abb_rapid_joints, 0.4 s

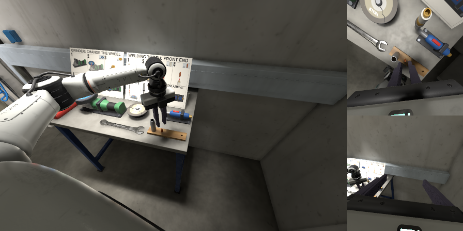R joints 24 86 32 140 -88 67 42, 405 -245 467, 88 37 -29, 37 -93 -9, 128. L joints 78 49 -76 97 -97 95 101, 484 258 84, 0 0 -100, 82 -58 0, 22. Torso joints 386. Base. Head 25 43. Camera 145 35 510, 66 31 -69, 42 -91 0
T_ROB_R: MoveAbsJ [24.3,85.8,32.4,140.4,-87.9,66.6,42.4], vmax, fine, tool0;
T_ROB_R: g_MoveTo 128.0;
T_ROB_L: MoveAbsJ [77.8,48.9,-76.5,96.6,-97.2,95.2,101.3], vmax, fine, tool0;
T_ROB_L: g_MoveTo 22.0;
Set_torso [385.9];
Set_base [0.0,0.0,0.0];
Set_head [24.9,43.4];

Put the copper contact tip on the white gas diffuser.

T_ROB_R: MoveAbsJ [24.3,85.7,32.4,140.4,-87.9,66.7,42.4], vmax, fine, tool0;
T_ROB_L: MoveAbsJ [75.3,49.0,-77.4,96.5,-99.4,92.2,101.0], vmax, fine, tool0;
Set_base [-0.1,0.0,0.0];
Set_head [24.8,43.4];
